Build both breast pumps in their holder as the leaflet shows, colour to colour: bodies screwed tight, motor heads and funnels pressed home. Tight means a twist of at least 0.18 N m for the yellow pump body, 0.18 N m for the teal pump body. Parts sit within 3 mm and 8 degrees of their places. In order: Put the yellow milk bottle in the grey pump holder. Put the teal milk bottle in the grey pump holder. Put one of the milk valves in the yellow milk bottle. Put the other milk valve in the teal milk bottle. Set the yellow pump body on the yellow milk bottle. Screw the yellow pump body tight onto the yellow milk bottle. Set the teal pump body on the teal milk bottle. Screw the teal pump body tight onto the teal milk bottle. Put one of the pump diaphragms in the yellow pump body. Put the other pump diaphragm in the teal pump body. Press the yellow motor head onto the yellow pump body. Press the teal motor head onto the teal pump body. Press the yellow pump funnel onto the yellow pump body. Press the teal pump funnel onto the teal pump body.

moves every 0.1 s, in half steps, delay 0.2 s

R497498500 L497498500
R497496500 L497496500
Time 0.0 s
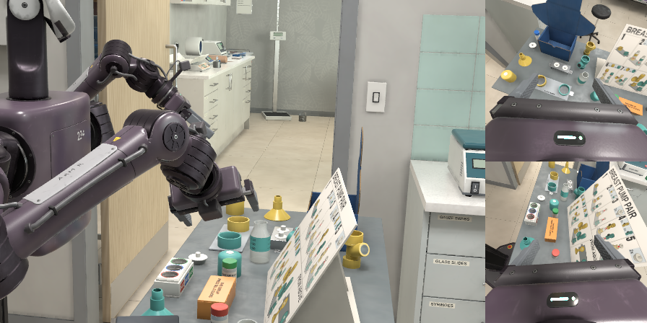C512 R494585539521560578596473495110e424571442 L481574674576564509513497401110e374576682

R499488499e500488500 L497488500e501488501
R499476499e500476500 L499476499e500476500
R497464500e500466500 L497464497e500464500
R496456499e501460501 L496456499e503458503
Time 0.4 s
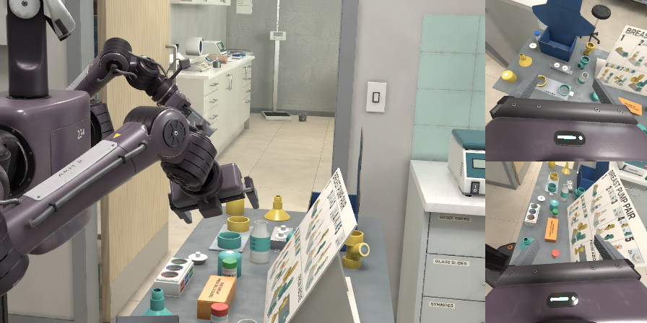C512 R494583539521560577596473495110e424570442 L481572675576564509513497401110e374575682

R497448497e504456501 L497448500e506452506
R499450499e504456501 L499448499e504450504
R497454500e503456500 L499454499e501454501
R497456500e500458500 L497456500e500458500
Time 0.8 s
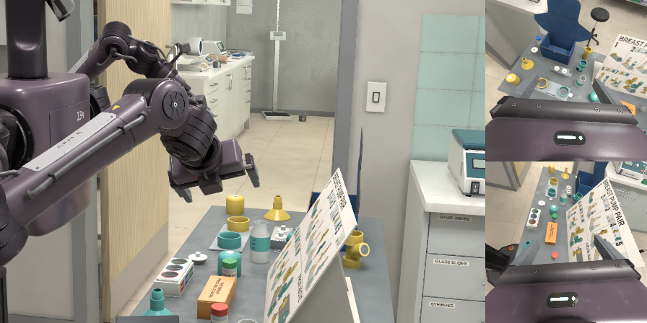C512 R494573539521560577596473494110e424562442 L481561674576564509513497401110e375566683

R497458500e500458500 L497456500e500458500
R497456500e501456501 L496454499e501456501
R497454500e500456500 L496456499e501456501
R497460500e501462501 L497460500e501460501
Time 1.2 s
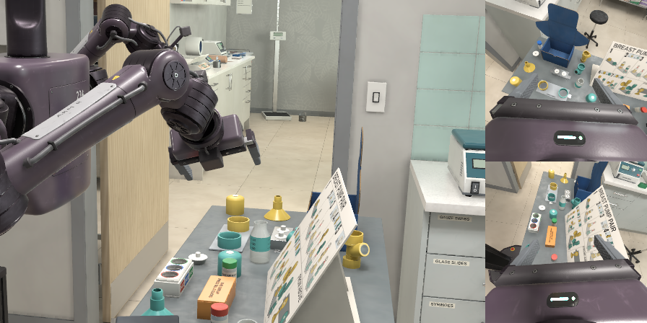C512 R494563539521560577596473495110e424552442 L481551674576564509513497401110e375555683

R499462499e500462500 L497460500e500460500
R499460499e500462500 L499460499e500460500
R496460499e500462500 L499462499e500460500
R496460499e500460500 L497460500e501460501
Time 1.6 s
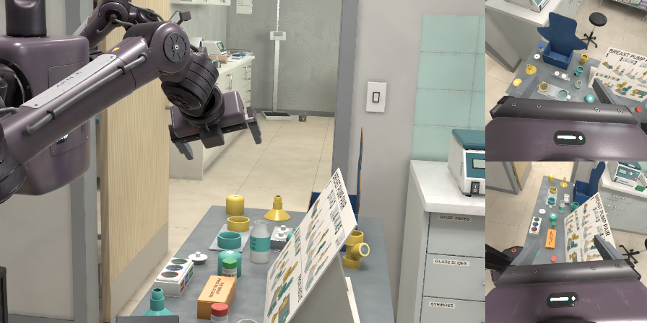C512 R494554539521560577596473495110e424542442 L481542674576564509513497401110e375546683

R497462500e500462500 L496462499e501464501
R497464500e501466501 L496464499e501466501
R497464500e501466501 L499464499e501464501
R499466499e500466500 L499466499e500464500
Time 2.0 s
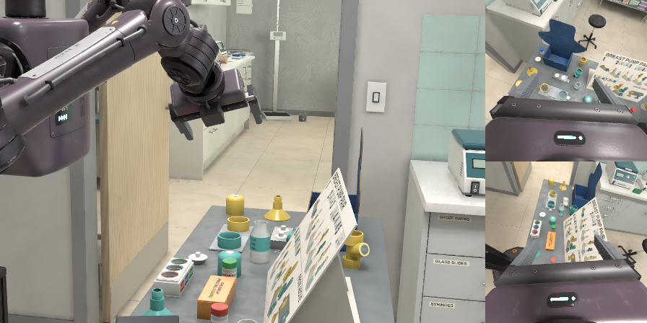C512 R494546539521560577596473494110e424534442 L481534674576564509513497401110e375538683

R499472499e497468500 L497472500e497470497
R496482499e497478500 L497482500e496480496
R496494499
L496498499
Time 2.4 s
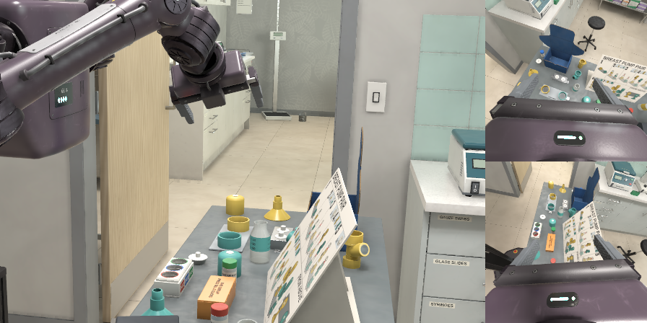C512 R494539539521559578596473495110e424526442 L481527675576564509513497401110e374530683

hold
hold
hold
R500516494499510504472 L516498490500500503460e510470513
R502538487497522508500 L536498479500500506460e520436523
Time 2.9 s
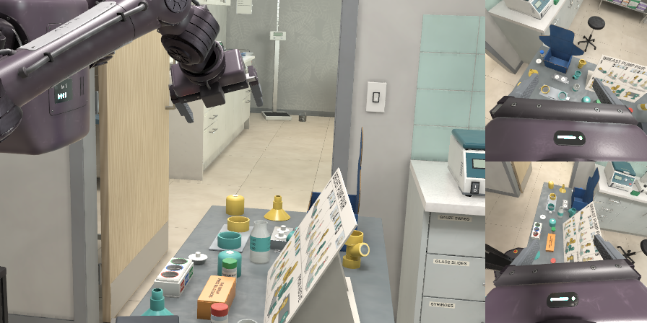C512 R494539539521560577596473495110e424525442 L481527674576564509513497401110e374530682

R506562480497534514500 L560502467500502508460e542404532
R510580473496544518500e466512491 L577508456498502513500e569386533
R510592470494550520500 L580526447498502516460e586390531
R509594469494552520500 L573542443500502517460e610426529
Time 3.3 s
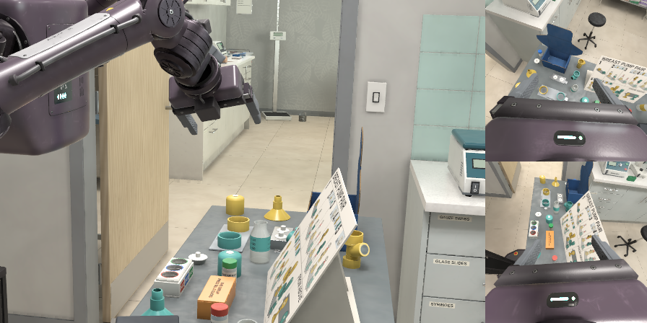C512 R495547536529563572596479480093e420526441 L489527670573568508513498401105e379517687

R509592469494552520500 L557556444498502516460e604450521
R507596468493552521500 L539576445498502516473e589458508
R505596468493554521500 L519588448498502516500e581476505
R503596466494554520500 L505596451498502516500
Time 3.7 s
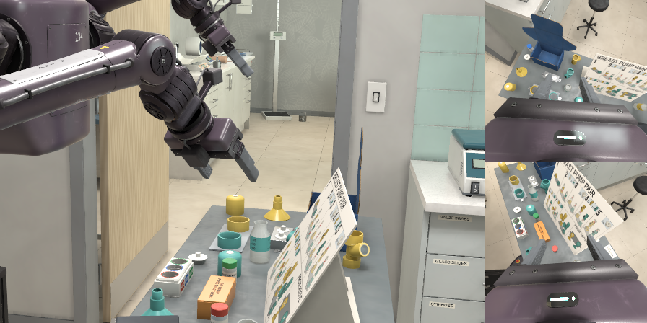C512 R498569530544571555583492445082e415531440 L506537658564577506512498401047e401499693

R503598466493554521500 L499598456500502514500
R505598468493554521500 L498600458500502514500
R505596468493554521500 L499600456500502514500
R502596467493554521500 L499600456500502514500
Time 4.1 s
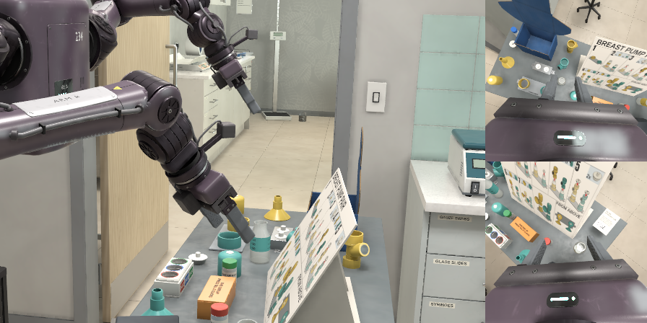C512 R499591522549581531554500416082e419537442 L509558647554584505511499401035e418499694

R502586470494548520500 L498598458498502516500
R500574475496540516500 L498598458498502516500
R496554482497530511500 L496590459500502511500e553580477
R496534487497520508500 L496578462500502511500e547550476
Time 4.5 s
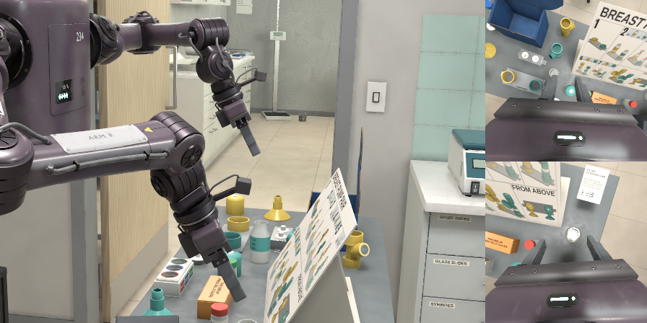C512 R501612515543590508516502401082e426546449 L510581638544590504509499400035e436518694

R496514493499512504500 L497554472500502508500
R497504497 L497536480500502506500
L496520490500500503500
hold
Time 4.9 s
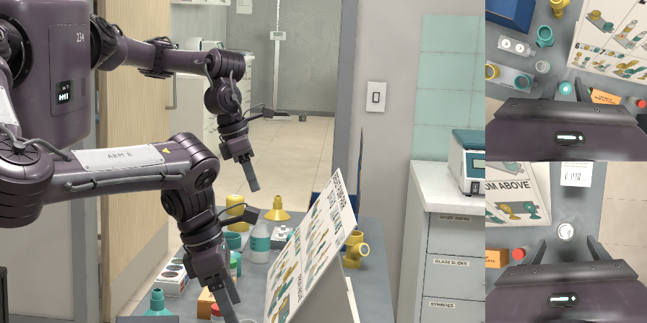C512 R501621513537593500499500400082e430550453 L510599630536593503508500400035e445530689

hold
hold
hold
hold
hold
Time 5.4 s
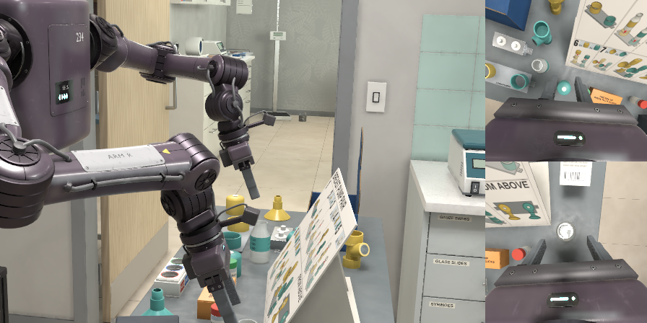C512 R501621513537593500499500400082e430550453 L510601629534594503508500400035e447532688

R497496497 L496496499
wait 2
L497498500
hold
R497500500
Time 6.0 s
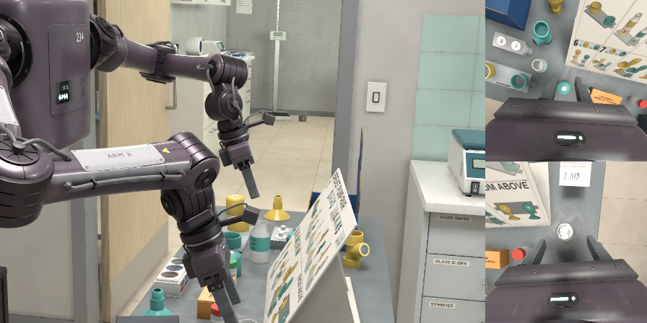C512 R501621512537593500499500400082e430550452 L510601629535594503508500400035e447532688

R500512500
R506526500
R514542500
R520556500
R518558502
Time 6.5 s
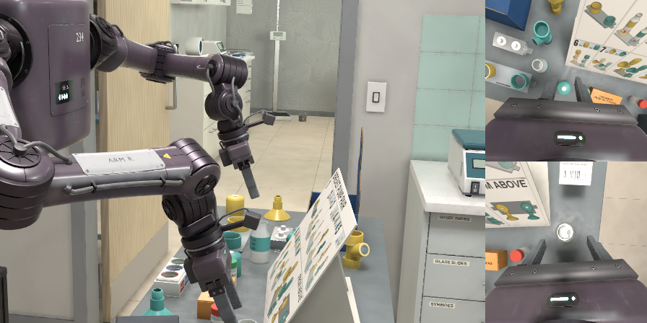C512 R502624513537593500499500400082e430551453 L510601629535594503508500400035e446532689

R517548500
R511536500
R507524499
R503512497
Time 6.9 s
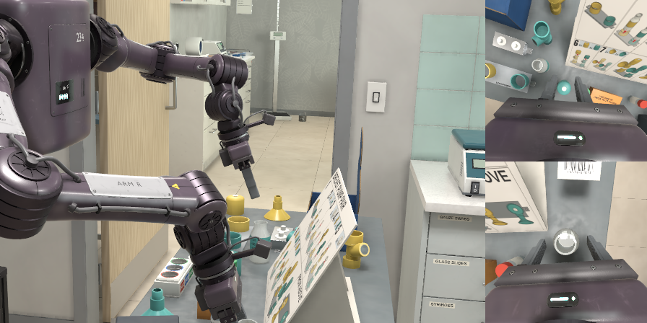C512 R506636513537593500499500400082e431555456 L510601629534594503508500400035e446532689

hold
R497500500
hold
hold
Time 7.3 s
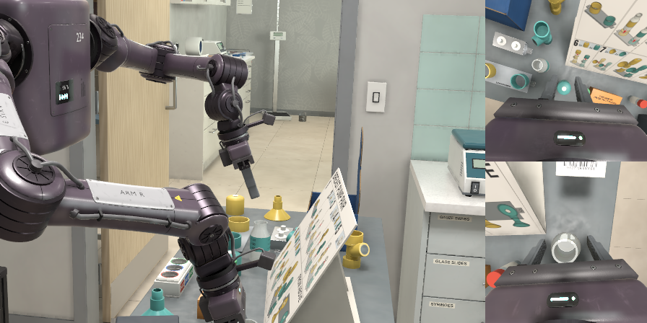C512 R508639513537593500499500400082e431556457 L510601629535594503508500400035e446532689

R499498499500500500462
hold
hold
hold
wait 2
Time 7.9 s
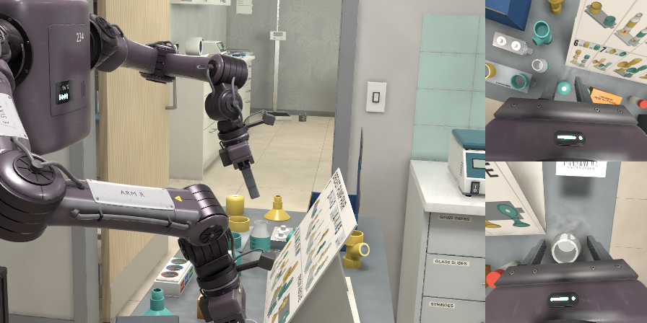C512 R508640513537593500499500400080e431556457 L510601629534594503508500400035e446532689

hold
hold
hold
R497482500
R497462500500498500500
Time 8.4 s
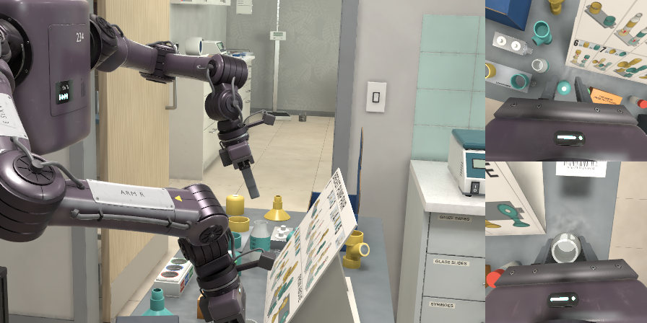C512 R508640513537593500499500400049e431556457 L510601629535594503508500400035e446532689

R484444510500490500500
R467434521500482500500
R453438529500472500500
R444448538500466500500
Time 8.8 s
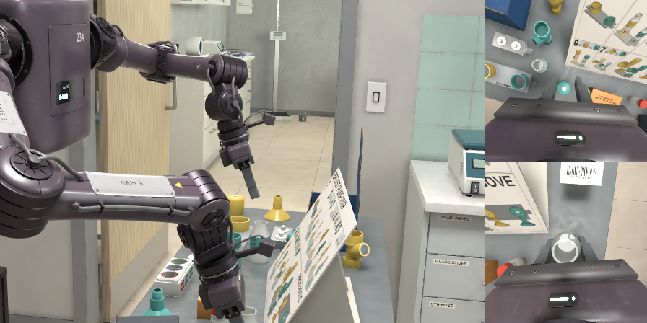C512 R506632514537593501502500400049e431554456 L510601629534594503508500400035e446532689

R440454542500464500500
R442456540500464500500
R447460538500468500500
R453466532500472500500
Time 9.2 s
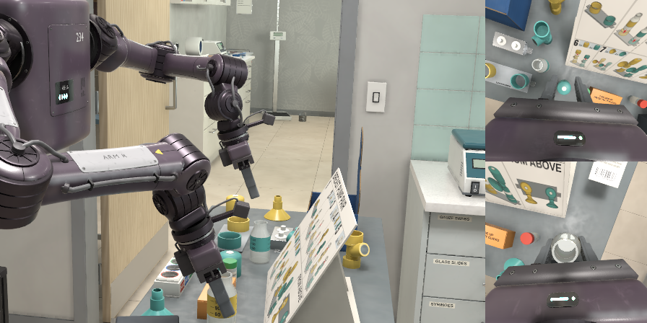C512 R495620522537593510526500404049e429550452 L510601629535594503508500400035e446532689

R463476525501478501500
R474484517501486501500
R486490508500492500500
hold
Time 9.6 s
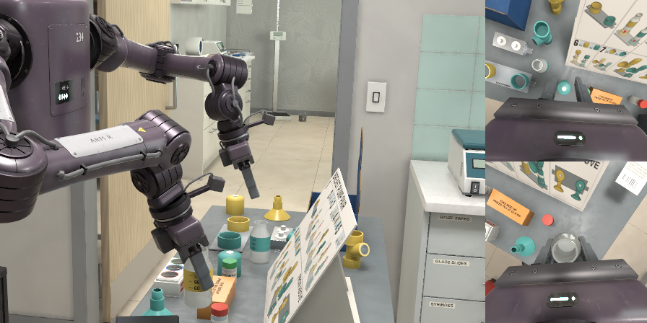C512 R485613529533593517546500411049e428548451 L510601629534594503508500400035e447532689

hold
hold
B500502500
B499507500
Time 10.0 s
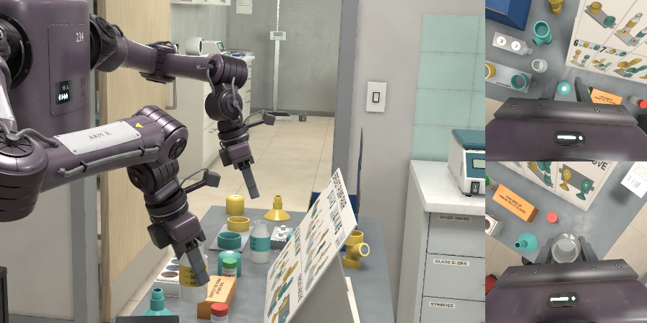C512 R484612530533593519550500413049e429548451 L510601629534594503508500400035e447532689

B498512500
B497518500
B496524501
B496529501
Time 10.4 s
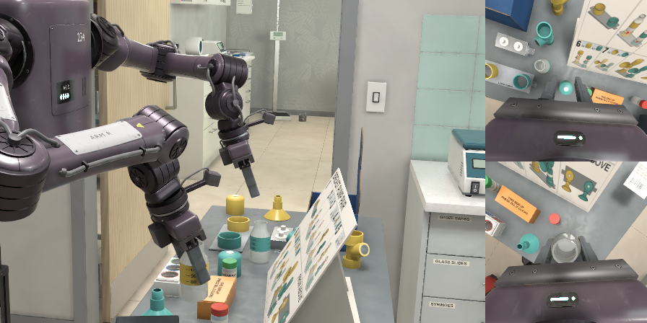C512 R484612533533593519550500413049e429548453 L510601632535594503508500400035e447532691

B495533500
B495537500
B494542500
B493546501
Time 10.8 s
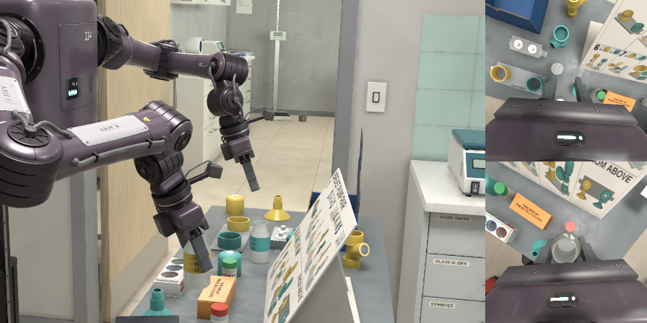C512 R484612548533593519550500413049e429548466 L510601646535594503508500400035e447532704

B492549501
B492552501
B492555500
B492558500
